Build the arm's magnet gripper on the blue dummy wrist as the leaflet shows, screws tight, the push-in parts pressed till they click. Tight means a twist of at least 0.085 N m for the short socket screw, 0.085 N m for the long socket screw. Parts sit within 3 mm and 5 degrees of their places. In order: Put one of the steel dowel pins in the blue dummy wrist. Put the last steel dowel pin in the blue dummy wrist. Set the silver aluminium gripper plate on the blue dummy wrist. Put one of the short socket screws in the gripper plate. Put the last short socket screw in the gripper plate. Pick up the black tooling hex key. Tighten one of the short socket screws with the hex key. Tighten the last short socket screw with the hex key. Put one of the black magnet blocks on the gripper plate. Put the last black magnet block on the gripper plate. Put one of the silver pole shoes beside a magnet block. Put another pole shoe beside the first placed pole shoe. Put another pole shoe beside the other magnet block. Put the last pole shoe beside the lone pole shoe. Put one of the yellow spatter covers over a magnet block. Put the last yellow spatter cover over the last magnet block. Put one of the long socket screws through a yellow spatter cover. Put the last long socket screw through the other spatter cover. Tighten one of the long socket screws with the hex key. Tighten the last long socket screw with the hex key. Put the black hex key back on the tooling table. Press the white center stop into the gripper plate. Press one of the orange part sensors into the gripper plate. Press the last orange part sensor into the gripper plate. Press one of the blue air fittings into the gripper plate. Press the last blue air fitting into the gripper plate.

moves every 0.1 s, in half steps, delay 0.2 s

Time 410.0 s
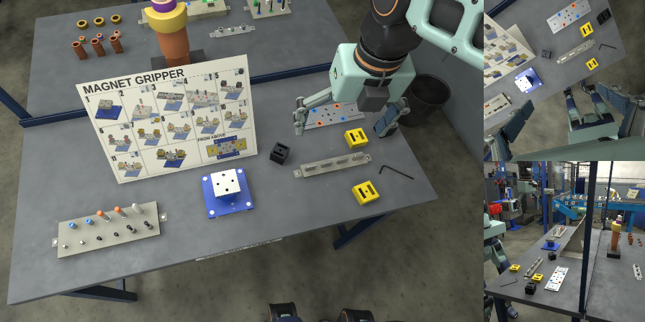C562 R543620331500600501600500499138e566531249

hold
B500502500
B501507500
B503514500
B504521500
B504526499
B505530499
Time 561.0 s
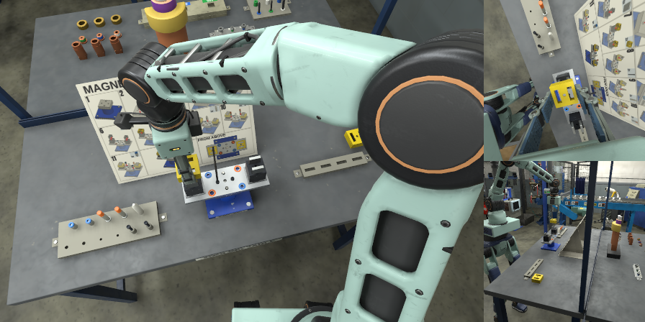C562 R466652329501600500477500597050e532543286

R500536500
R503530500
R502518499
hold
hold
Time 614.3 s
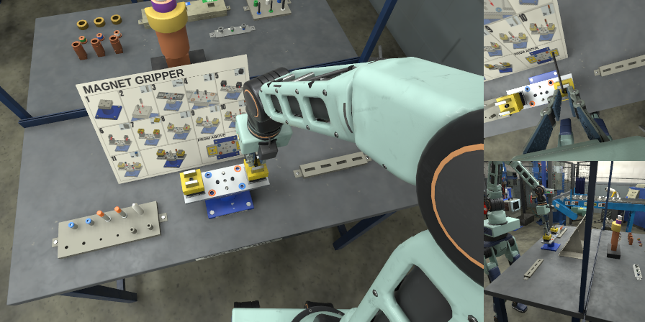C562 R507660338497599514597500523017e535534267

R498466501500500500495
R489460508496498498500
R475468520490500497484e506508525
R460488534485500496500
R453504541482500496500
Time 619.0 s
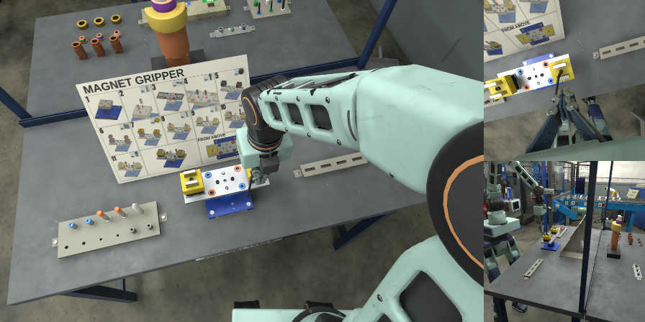C562 R505662326500600501597500523000e536534267

R487500588e507534571
R526500584e523528555
R559502571
R581500537
R590500502
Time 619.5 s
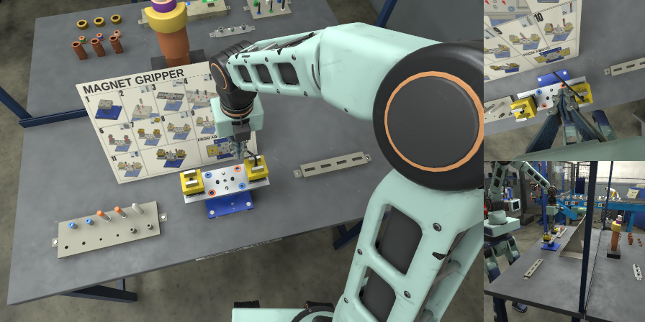C562 R497662346500600500597500523000e536542285

R581500461
R562500433
R524498416
R489500409
R451500425
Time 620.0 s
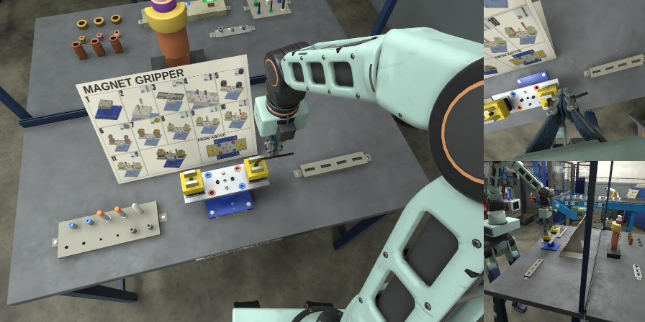C562 R518662342499600501597501523000e543538277

R424500449
R410500488
R412502524
R432502559
R461500583
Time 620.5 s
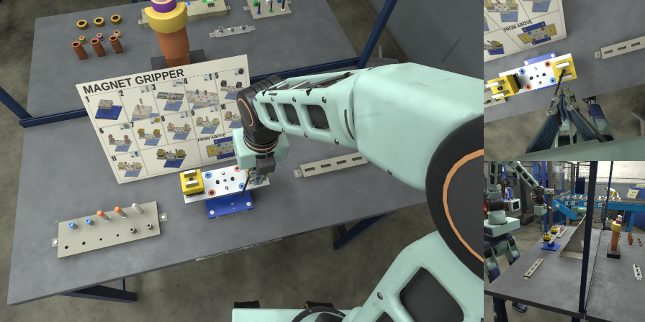C562 R504662327500600501597500523000e536534269

R500500589e512534565
R537502582
R571500560
R589500527
R587500484
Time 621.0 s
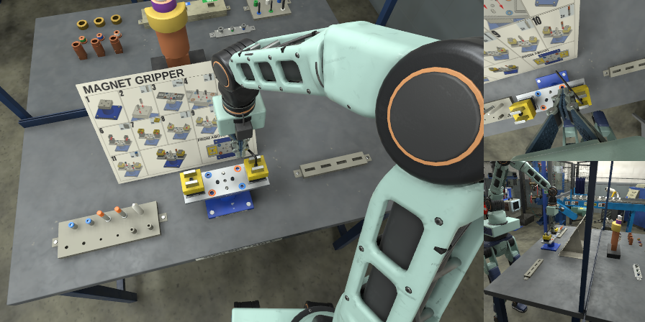C562 R498662347500600500597500523000e537543286

R575500451
R545500426
R513500412
R472500414
R441500432
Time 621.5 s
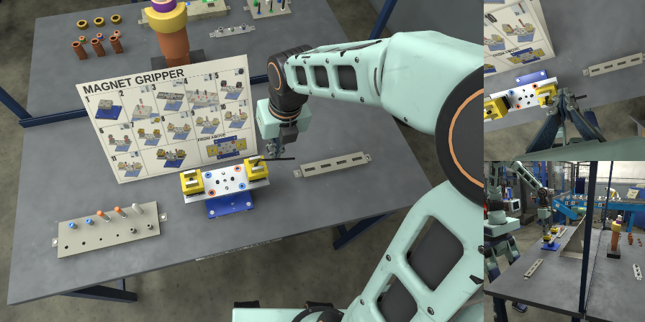C562 R518663340499600501597501523000e543538276

R418500465
R408500500
R417500538
R438502567e496534577
R472502577e506534570
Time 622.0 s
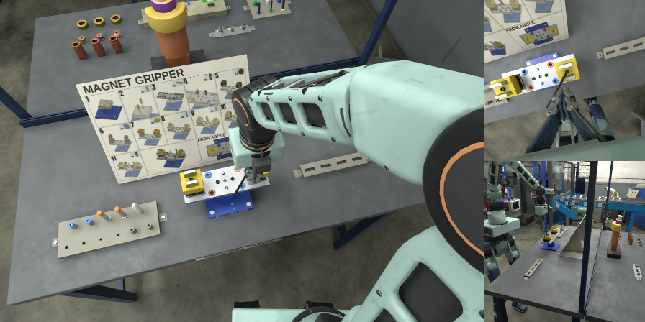C562 R502662327500600501597500523000e536535270

R501500573
R520500562
R530500545
R532500531
R528500519
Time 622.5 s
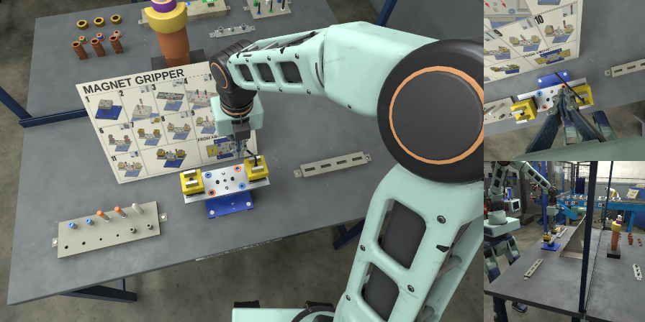C562 R496663346500600500597500523000e537543286

R521500512
R513500508
R509500506
hold
hold
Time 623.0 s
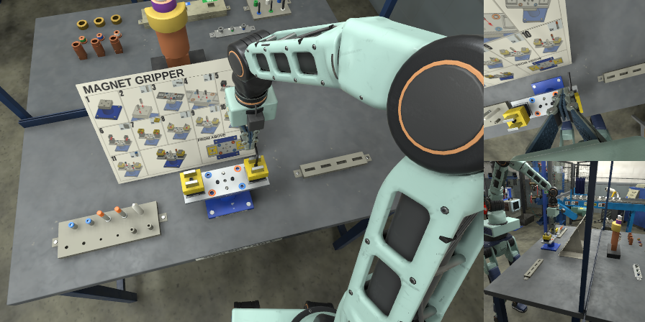C562 R502663350499600500597501523000e540544288

hold
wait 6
R496500498
R489500495
R484490492
R483480490
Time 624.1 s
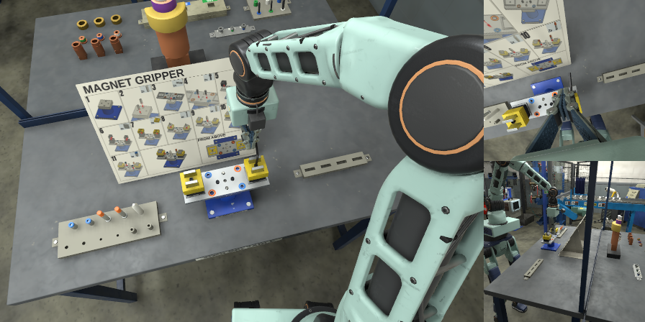C562 R502663350500600501597500523000e540544287

R483472490
R489468491
R496466495497502500500
R508470497494504499515
R526482491486512498500
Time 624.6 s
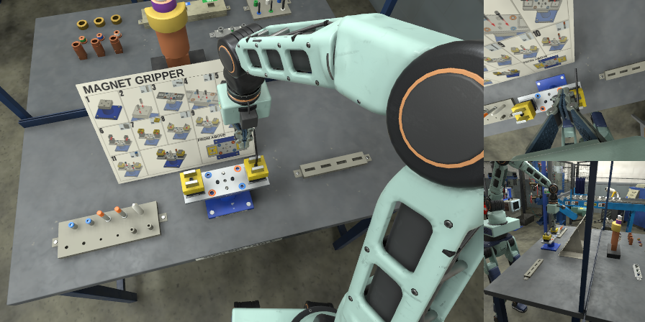C562 R498657348500600501597500523000e538542284

R539498486479520495518
R535516490482518496500
R518524494489510498500
R506516495
hold
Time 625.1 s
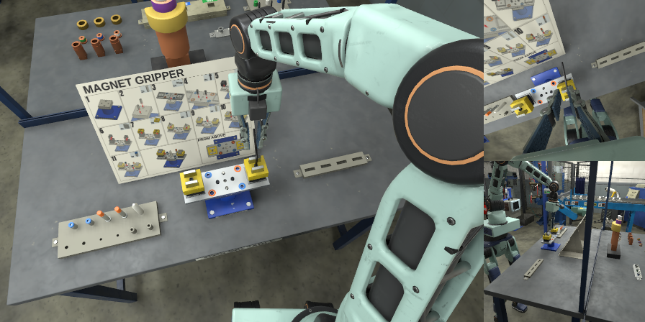C562 R505654346501599489599500511018e540543286

hold
R500502500
hold
hold
hold
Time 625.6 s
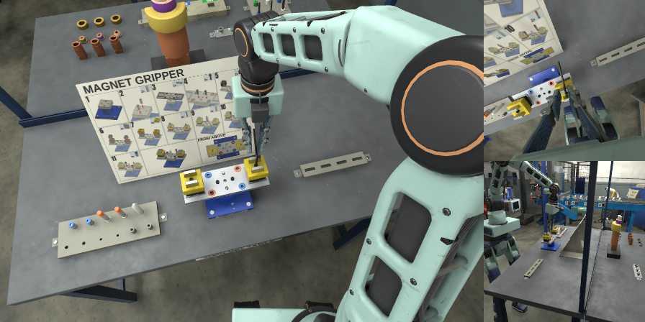C562 R506656345501599487599500510018e540544287

R503506500500504500500
R506514501500508500500
R503518500500506500500
R500516500
R500510500
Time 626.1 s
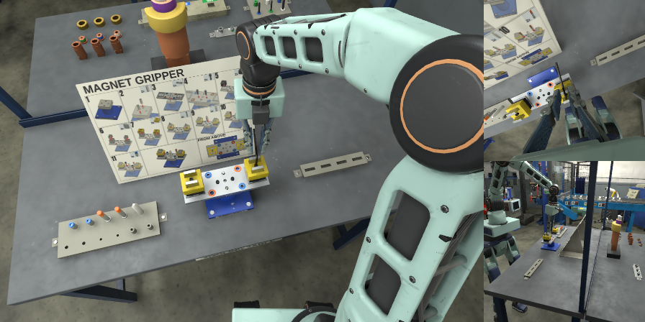C562 R507659345501599486600500506018e540544288

hold
hold
R500500500500500500482
hold
hold
hold
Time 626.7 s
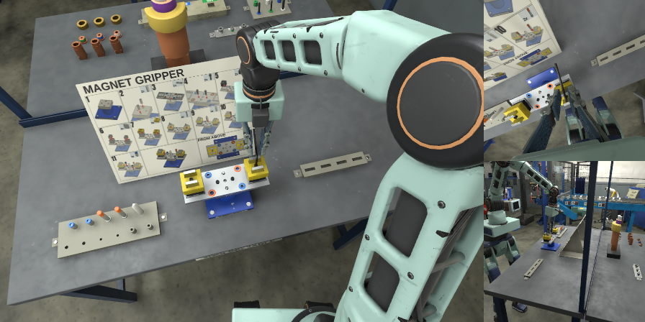C562 R506660345501599487600500506018e540545289

hold
hold
hold
hold
R504480502500504500500
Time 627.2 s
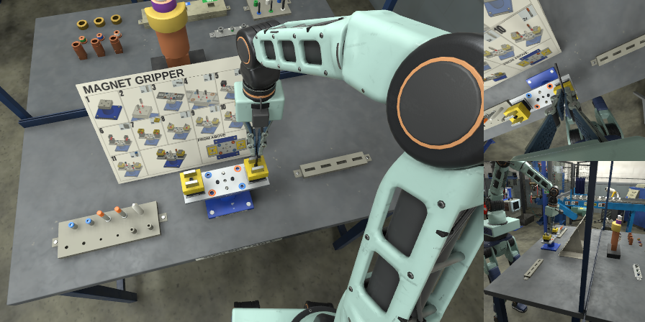C562 R507660345501599486600500506003e540545289

R516462501500510500500
R548468502497530500500
R582490505493550497500
R606512510489564495500e537506503
R615528508488570494500e542514514
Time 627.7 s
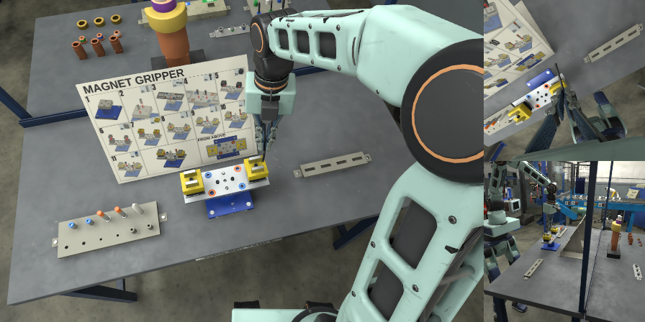C562 R517655346498599485599499484003e543542284

R622538508490572493500
R622540508489572491500
R617540509487570489500
R617542509486570488500
R616540507485570486500
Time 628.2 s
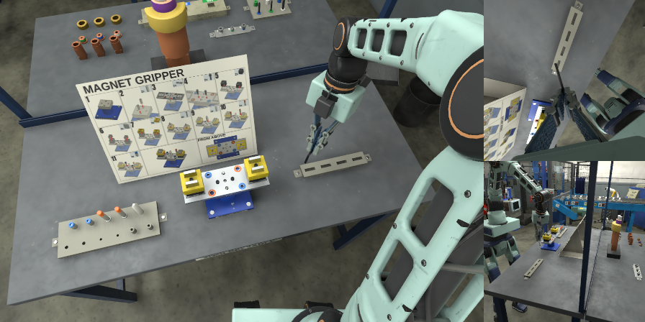C562 R546663347491597477571490430003e552547289

R618540506485568486500
R620542509484568485500e550556538
R617542509484568485500
R616544507483566483500
R613548507483564483500
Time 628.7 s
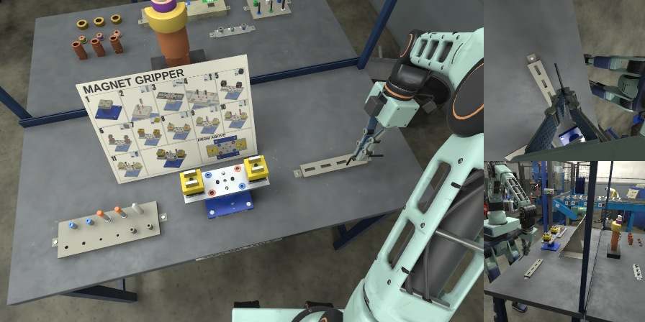C562 R582675349484594469504469405003e567563301

R603558507483558483500
R584564506485548486500
R550558504490528490500
R523546501496512495500
R506524501
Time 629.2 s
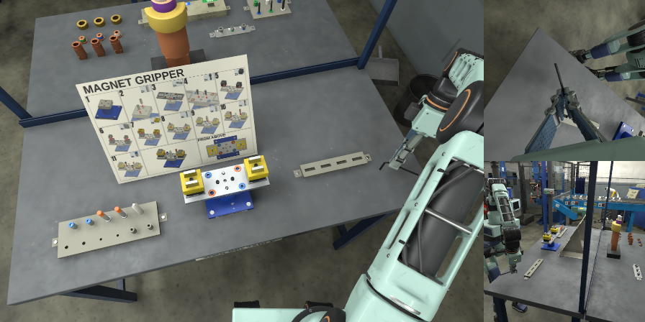C562 R607689349478591464457458420003e577583309

R501508502502500499500
hold
hold
hold
R500506500502500499500
R501514502505500496500
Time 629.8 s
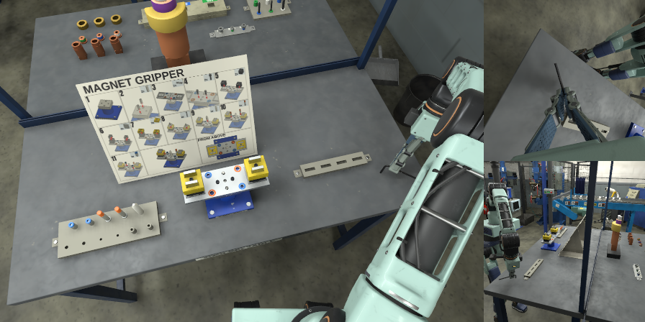C562 R608694350479591464454459421003e579589311

R505516506514500492500
R505514511521500488500
R507518513524500485500
R504520512527500486500
R502518506527500486500
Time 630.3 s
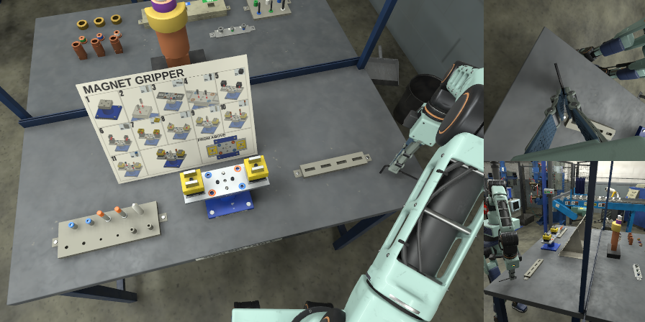C562 R609696351484595472452468418004e578583309

R501514502525500487500
R501508502522500486500
R501508502521500488500
R501508502513500493500
hold
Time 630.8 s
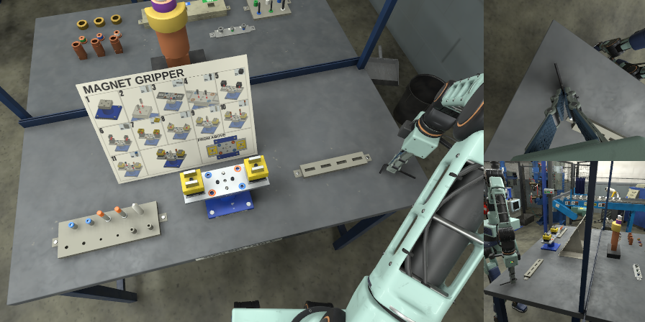C562 R610700352497600495450494414004e574571303

hold
hold
hold
R498502501500500500514
R498502501500500500510
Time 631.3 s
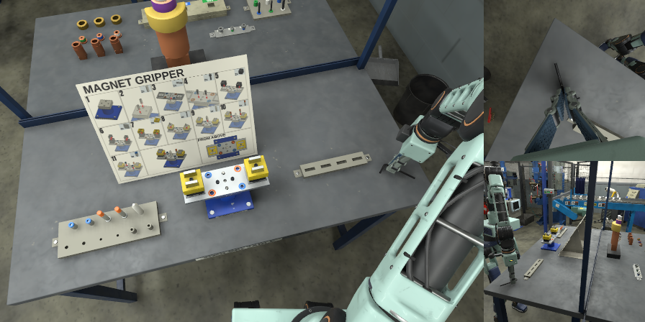C562 R610701352500600501450501414004e574569302

hold
hold
hold
hold
R496480498500498500500e499486488
R485458493500492500500e491468477
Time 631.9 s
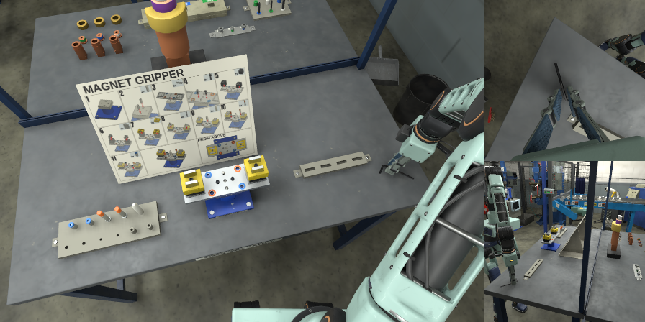C562 R610701352500600501450501414016e574568302

R453446480500476500500e474448467
R418452465500458500503e462438461
R395462457500446500500e455436458
R389474452499440498504e456446460
R383484451497438500500
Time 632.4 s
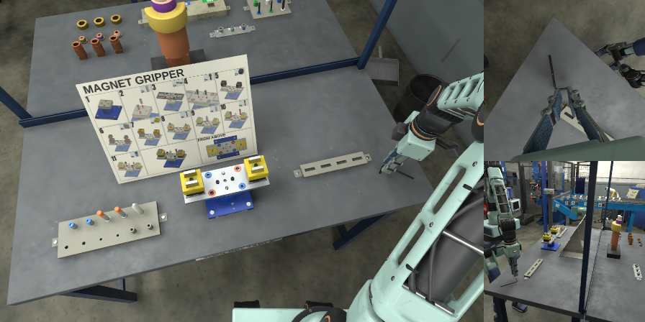C562 R600691349500600501466501406016e569558295

R383488451498440501500
R382488449498438501500
R382486449498438501503
R384488453498440501500
R383488451498438501500
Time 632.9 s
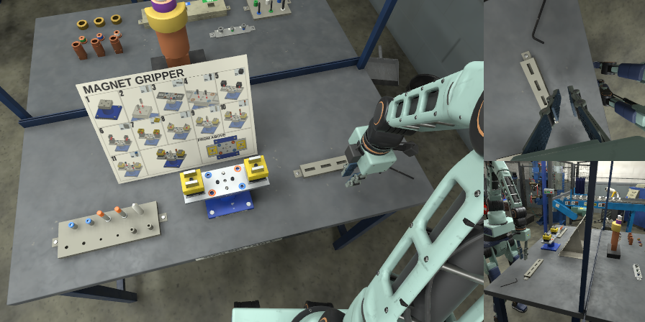C562 R567686336501600501524501403020e555545285

R386488452498440501500
R383488451497438502503
R383488451497440502500
R383488451498440501500
R383488451500440503500e471492484
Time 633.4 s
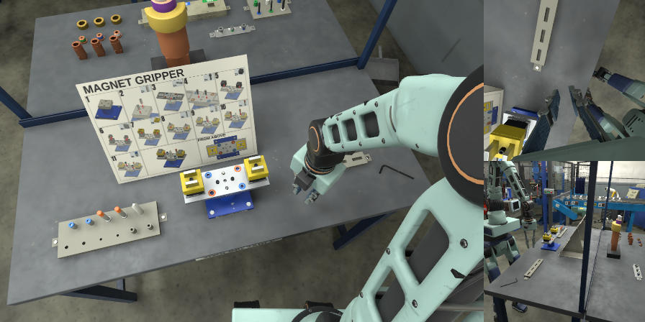C562 R535682323501600501574500433026e543538276

R384488453500440503500e474496492
R383488454498440501500e470500499
R381490458498444501503
R375490467498450501500
R374488480500458503500
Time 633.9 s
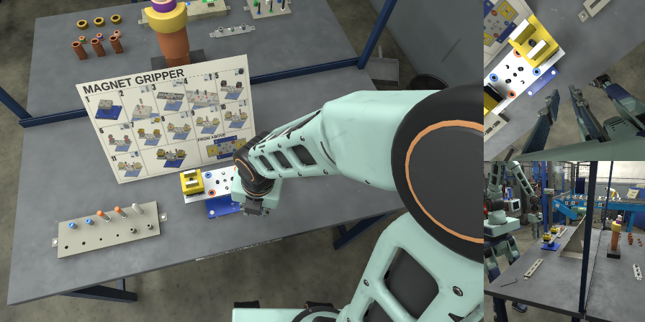C562 R502679311501600501599500484026e533536272

R372486494500468503500
R376488506498480501500
R372488518498488501500
R377490527
R375492531500498503500e442548549
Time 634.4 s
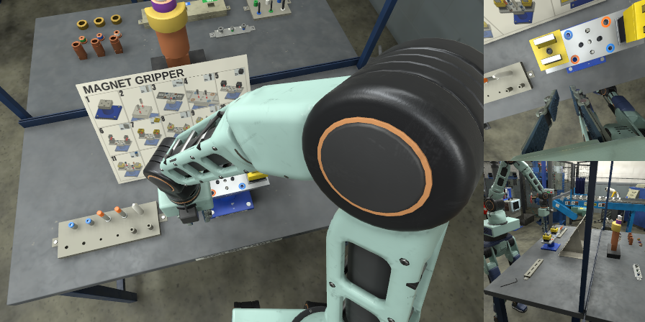C562 R467675307500600501598499521029e520541280

R380502532
R393518530
R412534524
R449542515
R483544507
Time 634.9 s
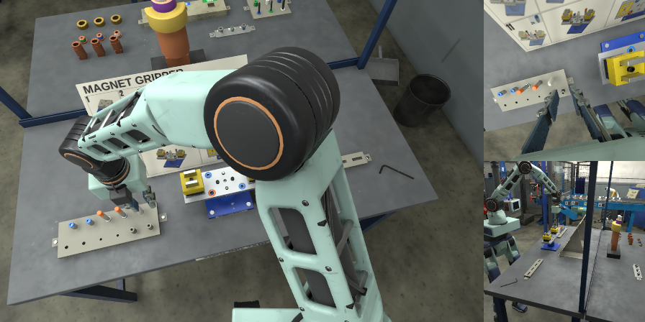C562 R432676316501600500597500523029e499558295

R500540503
R501532502
R500518500
hold
R500500500
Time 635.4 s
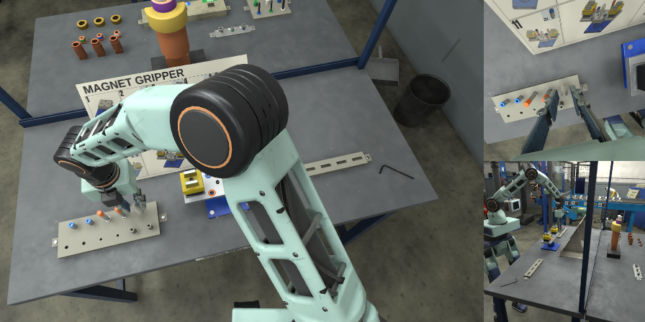C562 R428686318500600500597500523029e494563297

hold
hold
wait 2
R500500500500500500480
hold
hold
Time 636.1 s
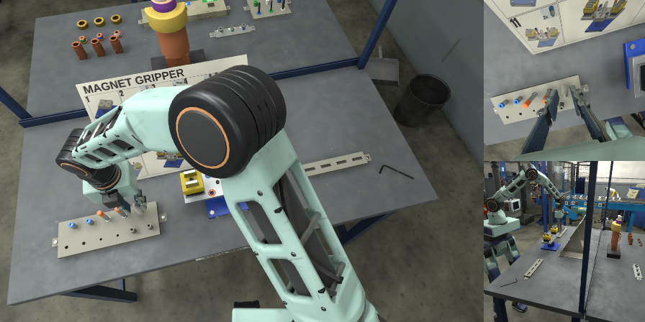C562 R428687318499600500597500523029e494563297

hold
hold
hold
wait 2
R500480500
R504458499
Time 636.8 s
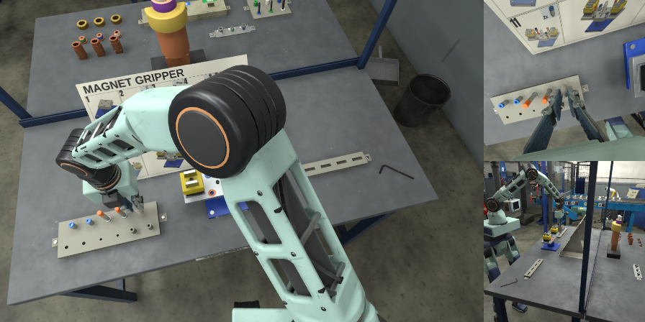C562 R428687318499600500597500523015e494563297

R529438496
R556430489e561444475
R582434487e575438468
R600446485e578438458
R606460483e576444452
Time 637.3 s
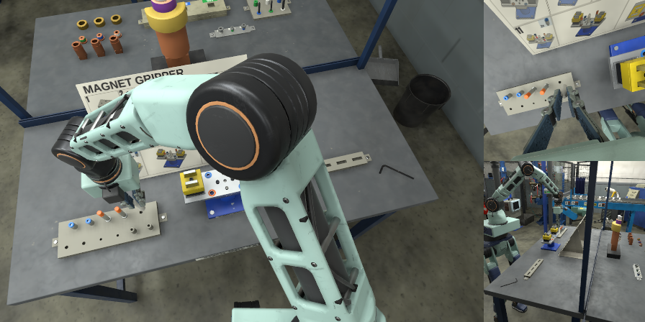C562 R434675317499600501597501523015e502554293

R611464486
R609466498
R609466510
R597464536
R585466560
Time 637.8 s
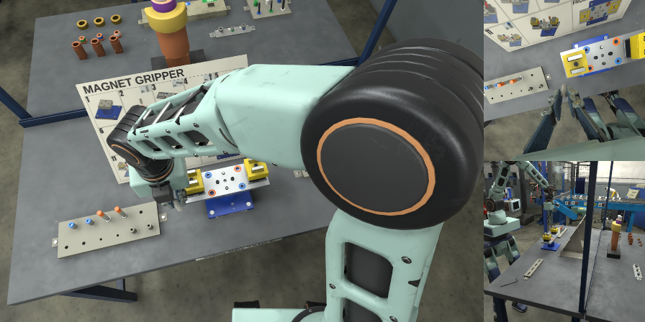C562 R463663313499600501597501523015e523539277

R566478578
R548496584
R531522567
R516542540
R506542515
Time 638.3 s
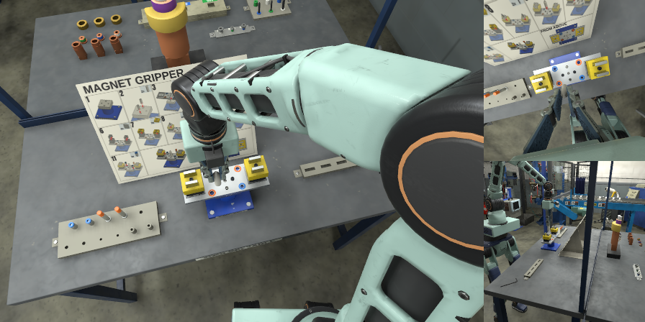C562 R485657330499600500597501523015e533538277

R500532503
R499516498
hold
hold
hold
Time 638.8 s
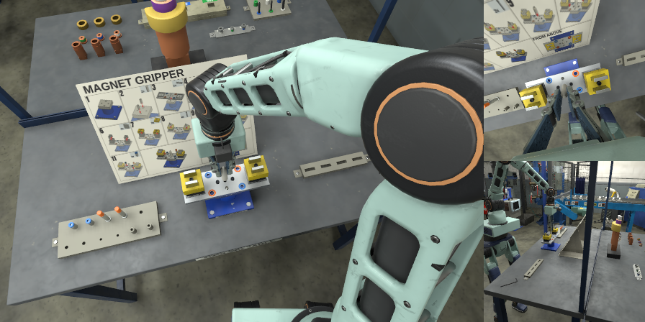C562 R486665334500600500597500523015e532540282

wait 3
R502506499
R502512499500500503500
R500512500
R501510502
R500506500
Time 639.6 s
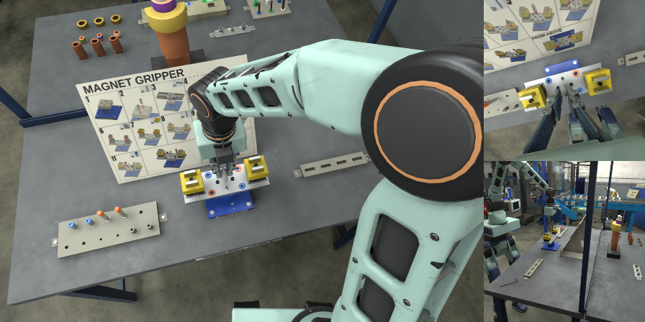C562 R487666333498600500597501523015e533541282

hold
hold
hold
R500504500
R500508500
R500508500
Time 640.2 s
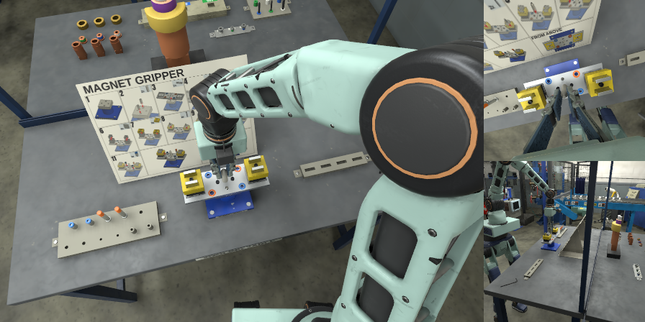C562 R487667333498600500597501523015e533541283

R500506500
R500506500
hold
hold
hold
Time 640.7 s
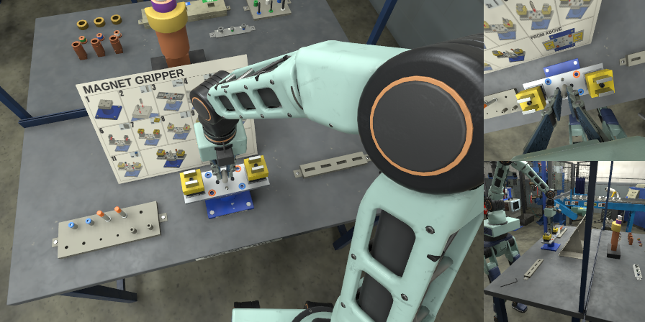C562 R487668333498600500597501523015e532542284

R500502500
R500496500
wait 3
R500498500
R500500500500500500515
R500500500500500500511e505502504
Re505502504
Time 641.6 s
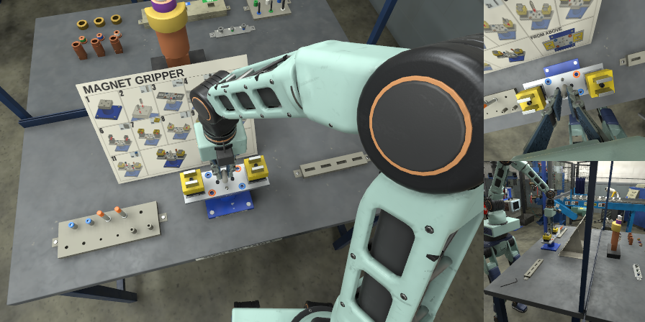C562 R487668333498600500597501523015e532542284

hold
hold
hold
R500480500
R499456498
R492438496
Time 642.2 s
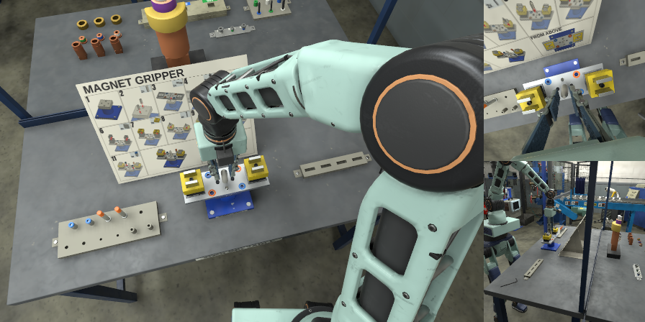C562 R487668334498600500597501523026e533542284

R479432495
R445450485
R414478476
R395504470
R389520469
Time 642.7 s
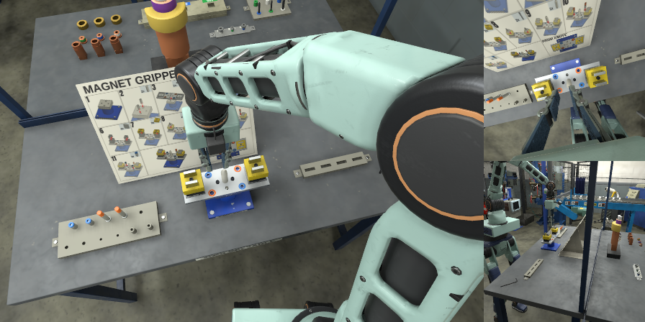C562 R481654332498600501597502523026e532538276

R389530466502500499500e443532544
R389534466
R391534468
R393536468
R393542468
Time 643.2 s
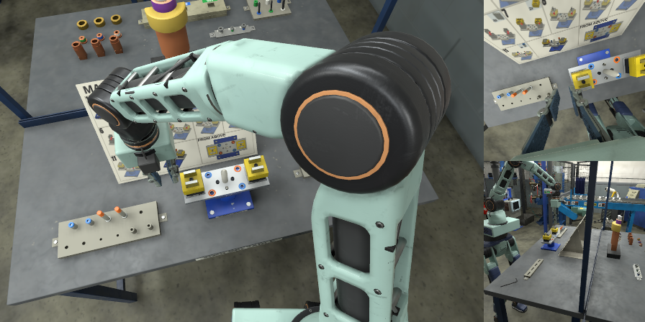C562 R451659324500600501597500523026e517545287

R398548472
R411558476
R429566480
R459560488
R486548498
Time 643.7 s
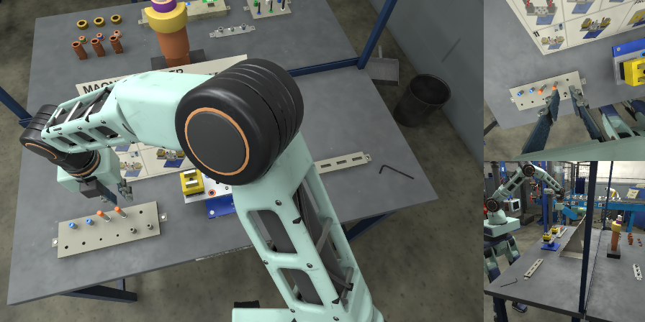C562 R421673316500600500597500523026e492562294

R500538503
R501532502e495518514
R500520500500500500500
hold
hold
